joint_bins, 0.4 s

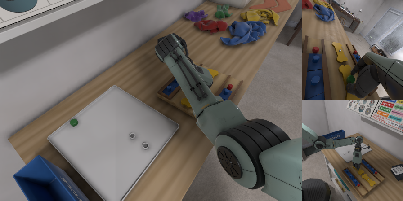R joints 22 34 63 -37 -106 99, 575 -337 60, 0 0 -100, -63 -77 0, 17, tips 18 32 148, 21 83 150, 8 54 79, -13 50 69. Torso joints 664. Base. Camera 362 101 573, 47 -42 -78, -69 -72 -3

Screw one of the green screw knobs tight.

128 128 127 128 128 128 6 116 138 128 139 119 128 128 128 129 128 128 129 128 128 128 128
